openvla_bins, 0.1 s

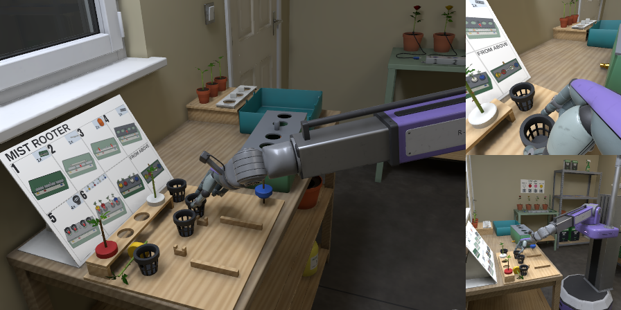R -92 108 1050, -62 69 37, 8 -42 90, 26, tips 15 14 122, 15 77 123, 7 33 77, -8 29 70, -16 30 60. Camera 616, -5 -90 -44

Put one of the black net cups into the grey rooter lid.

128 122 126 128 128 128 30 128 128 128 128 128 128 128 128 127 128 128 127 128 128 128
